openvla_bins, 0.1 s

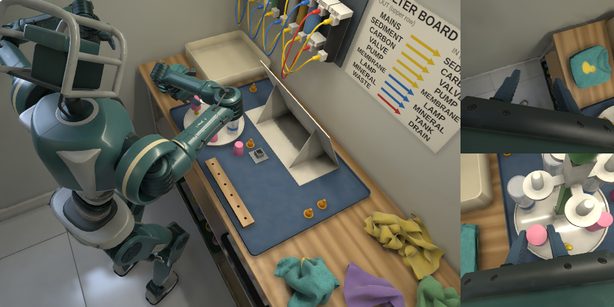R -140 -215 1283, 47 29 83, 47 71 -52, 35. L -494 -423 1264, -5 20 98, 100 5 4, 59. Base. Camera 1877, 6 -60 -80

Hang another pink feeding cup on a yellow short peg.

128 124 131 127 128 128 59 128 128 128 128 128 128 137 128 128 128
